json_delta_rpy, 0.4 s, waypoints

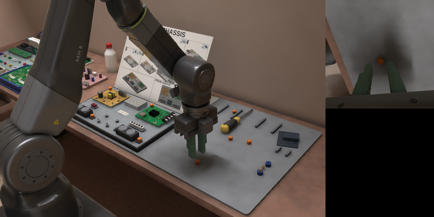R 452 -117 755, 0 0 -100, 99 -14 0, 25. Base. Camera -167 -620 1355, 61 61 -50, 68 -73 -7

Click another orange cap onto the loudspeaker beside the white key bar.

{"arm": {"position": {"x": 1.0, "y": 1.0, "z": -27.8}, "rotation": {"roll": -0.1, "pitch": -0.2, "yaw": 0.0}}, "base": {"forward": 0.0, "left": 0.1, "turn_left": 0.0}}
